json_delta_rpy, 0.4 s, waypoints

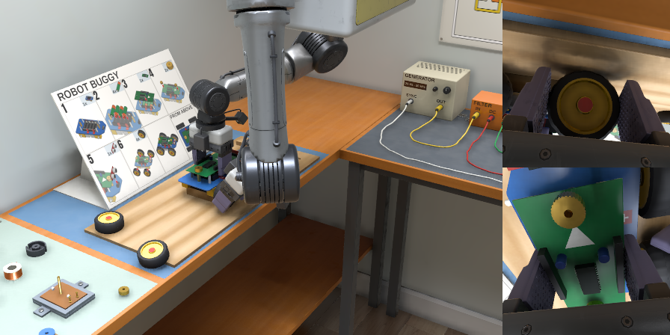R 340 -14 926, -1 0 -100, -100 1 1, 63. L 250 38 886, 57 -1 -82, 1 100 -1, 64. Base. Camera -602 1199 1672, 51 -74 -44, -83 -56 -1

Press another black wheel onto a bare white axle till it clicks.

{"right": {"position": {"x": 0.1, "y": 0.1, "z": 0.2}, "rotation": {"roll": 0.0, "pitch": -0.2, "yaw": 0.0}, "grip": 0.51}, "left": {"position": {"x": 6.9, "y": 0.5, "z": 0.0}, "rotation": {"roll": 0.6, "pitch": -0.1, "yaw": -0.1}, "grip": 0.55}}
